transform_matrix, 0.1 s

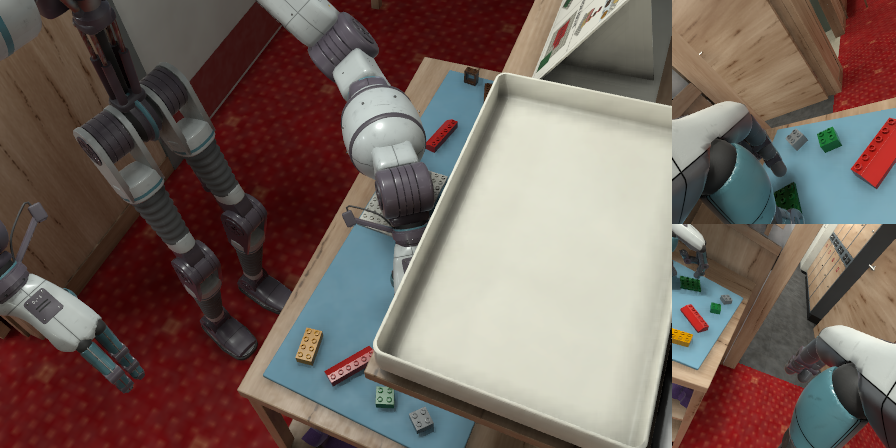R 428 -435 249, 1 0 -100, 100 1 1, 119, tips 21 -14 152, 30 130 154, 6 130 155. L 753 -64 88, 13 -5 -99, -70 70 -13, 26, tips 21 -25 153, 22 -88 154, 8 -55 93. Base. Camera 1047 -470 1096, -44 40 -80, 78 62 -12
right matrix: -0.012 1.000 0.006 0.428 1.000 0.012 0.003 -0.435 0.003 0.006 -1.000 0.249; gripper: 0.119; thumb: 0.021 -0.014 0.152; index: 0.030 0.130 0.154; middle: 0.006 0.130 0.155
left matrix: -0.702 -0.701 0.128 0.753 -0.710 0.702 -0.053 -0.064 -0.053 -0.129 -0.990 0.088; gripper: 0.026; thumb: 0.021 -0.025 0.153; index: 0.022 -0.088 0.154; middle: 0.008 -0.055 0.093
base: 0.000 0.000 0.000

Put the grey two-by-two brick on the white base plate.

right matrix: -0.012 1.000 0.007 0.428 1.000 0.012 0.005 -0.436 0.005 0.007 -1.000 0.248; thumb: 0.021 -0.013 0.152
left matrix: -0.608 -0.777 0.163 0.787 -0.789 0.614 -0.018 -0.106 -0.086 -0.140 -0.986 0.085; thumb: 0.021 -0.024 0.153; index: 0.022 -0.091 0.154; middle: 0.008 -0.055 0.092
